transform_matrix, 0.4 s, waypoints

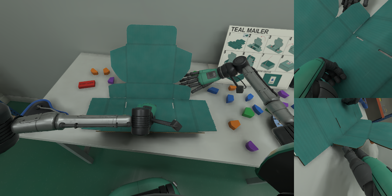R 542 -414 19, 41 -1 -91, 6 100 1, 29, tips 55 104 75, 27 143 96, 4 153 102, -18 145 97, -40 123 85. L 386 -103 18, 2 -1 -100, -91 40 -2, 46, tips 15 -16 124, 21 -77 125, 4 -78 125, -12 -78 121, -27 -79 109. Base. Head -13 44. Camera 132 -18 509, 61 -16 -78, -22 -97 3
right matrix: -0.911 0.064 0.406 0.542 0.064 0.998 -0.013 -0.414 -0.406 0.014 -0.914 0.019; gripper: 0.029; thumb: 0.055 0.104 0.075; index: 0.027 0.143 0.096; middle: 0.004 0.153 0.102; ring: -0.018 0.145 0.097; little: -0.040 0.123 0.085
left matrix: -0.404 -0.915 0.018 0.386 -0.915 0.404 -0.010 -0.103 0.002 -0.020 -1.000 0.018; gripper: 0.046; thumb: 0.015 -0.016 0.124; index: 0.021 -0.077 0.125; middle: 0.004 -0.078 0.125; ring: -0.012 -0.078 0.121; little: -0.027 -0.079 0.109
base: 0.000 0.000 0.000
head: -0.225 0.767

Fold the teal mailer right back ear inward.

right matrix: -0.907 0.181 0.381 0.478 0.154 0.983 -0.102 -0.399 -0.392 -0.034 -0.919 0.039; thumb: 0.056 0.104 0.074; index: 0.027 0.144 0.096; middle: 0.004 0.154 0.101; ring: -0.018 0.145 0.098; little: -0.040 0.122 0.086
left matrix: -0.400 -0.916 0.032 0.383 -0.917 0.400 -0.009 -0.101 -0.005 -0.033 -0.999 0.004; gripper: 0.052; thumb: 0.021 -0.011 0.125
